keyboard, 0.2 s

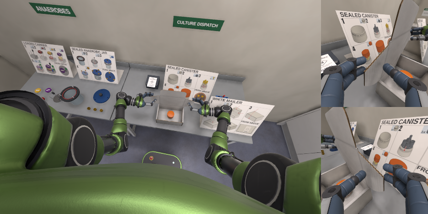R 239 784 432, -63 29 72, 75 0 66, 34, tips 0 -26 145, 12 26 146, -12 25 146. L -58 784 472, 83 29 48, 50 0 -86, 34, tips 0 26 146, 12 -25 146, -12 -25 147. Base. Camera 1789, 0 89 45, 100 0 0

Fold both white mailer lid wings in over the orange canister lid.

R> x1 L> x1
